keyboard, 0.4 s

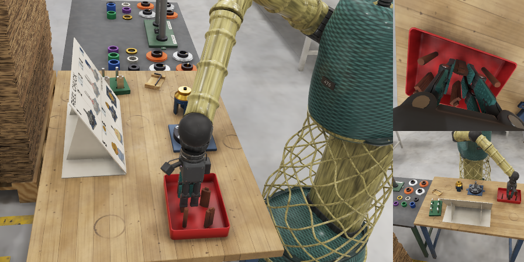R 59 852 863, 0 100 0, -18 1 98, 25. Camera 906, 6 58 81, 100 -10 0

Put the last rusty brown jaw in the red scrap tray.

> z17
